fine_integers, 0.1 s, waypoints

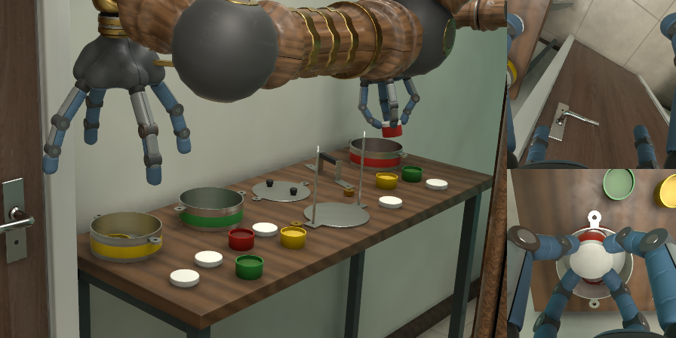R 590 -628 129, -26 1 -97, 72 67 -19, 46, tips 0 -33 177, 32 0 178, 0 33 177, -33 0 178. L 415 500 323, 0 0 -100, -96 29 0, 195, tips 0 110 179, 110 0 179, 0 -110 179, -110 0 179. Camera -506 1327 711, 59 -74 -32, -77 -63 4
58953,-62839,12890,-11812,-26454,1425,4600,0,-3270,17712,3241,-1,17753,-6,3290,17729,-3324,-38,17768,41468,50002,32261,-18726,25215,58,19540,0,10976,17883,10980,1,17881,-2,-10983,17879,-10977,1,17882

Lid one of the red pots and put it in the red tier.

59875,-62334,11290,-11847,-26500,1488,3150,0,-647,16260,-628,-19,15390,20,-550,15357,643,-12,15385,41446,50021,32261,-18656,25186,1,19540,0,10978,17881,10986,1,17877,-1,-10987,17877,-10987,1,17877
